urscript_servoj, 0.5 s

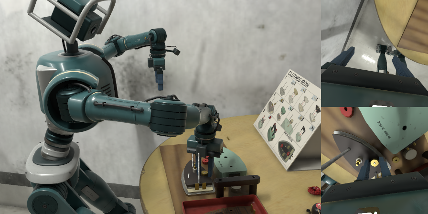R joints 95 41 -112 105 89 -71 2, 440 -173 831, 0 0 -100, 88 -48 0, 28. L joints 96 73 -77 126 -77 105 -126, 341 297 1009, 0 1 -100, 0 -100 -1, 110. Torso joints 348. Base. Camera 203 -1235 1467, 9 93 -35, 99 -10 -4
servoj([1.6584, 0.7172, -1.9542, 1.8315, 1.5554, -1.2359, 0.0324]) # right
rq_move(189) # right
servoj([1.6727, 1.2786, -1.3369, 2.1980, -1.3491, 1.8257, -2.1920]) # left
rq_move(0) # left
set_torso([0.348])
set_base([0.000, 0.000, 0.0000])

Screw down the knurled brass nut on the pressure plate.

servoj([1.6704, 0.7116, -1.9704, 1.8285, 1.5660, -1.2285, -0.6714]) # right
rq_move(254) # right
set_base([0.000, 0.000, -0.0001])
